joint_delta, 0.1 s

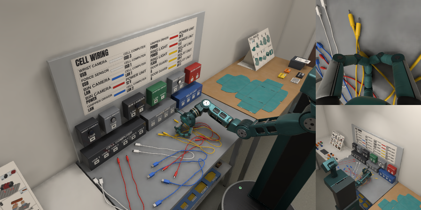R joints 90 42 60 70 -78 106, 264 -567 5, 54 -15 -83, -80 23 -56, 1, tips 0 -6 132, 9 5 136, -9 5 135. Torso joints 534. Base. Camera 1056 7 976, -58 -55 -61, -69 72 1

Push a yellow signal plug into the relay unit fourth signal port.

R499500494502502495499t500506496i484491486m515491487
